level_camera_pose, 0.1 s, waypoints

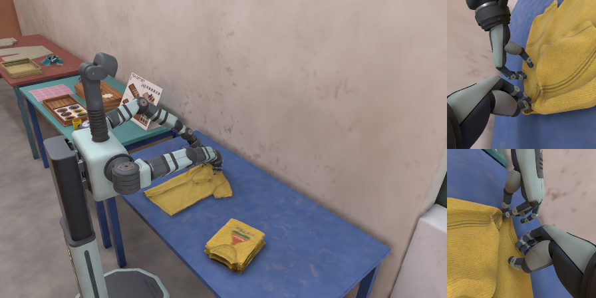R -28 1129 1671, -5 99 11, 23 -9 97, 21, tips 12 22 104, 17 56 105, 3 56 105, -10 56 102. L -86 1116 1734, 7 99 13, -95 3 32, 0, tips 12 -35 104, 19 -42 106, 3 -40 105, -11 -77 102. Base. Camera 1151, 1 51 86, 100 -2 0
R493782668495599511523491597021t500500500i500500500m500500500r500500500 L478779683507599513405503532000t500500500i500500500m500500500r500500500 B500500500

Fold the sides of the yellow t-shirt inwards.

R493784668495599510524491597021m500501500r499499500 L479779683507599513405502531000t507462474i496520489m503513492
